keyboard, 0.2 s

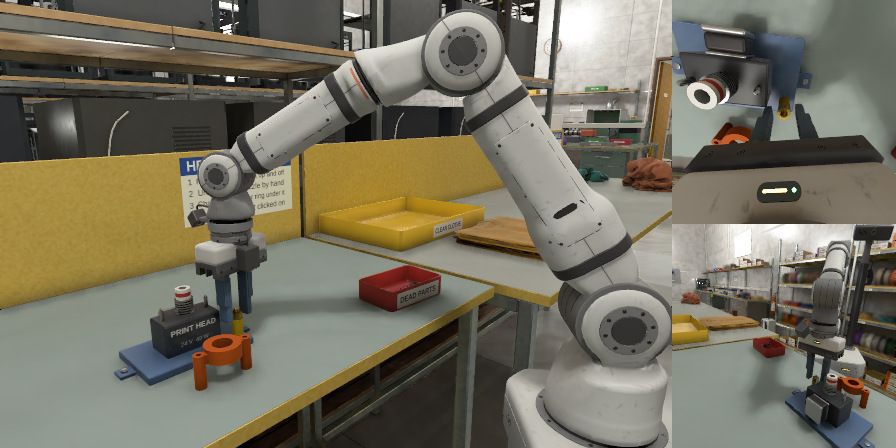R -167 299 694, 0 100 0, 55 0 84, 32. Base. Camera 358, 0 22 98, 100 1 0

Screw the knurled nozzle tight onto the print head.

> f1
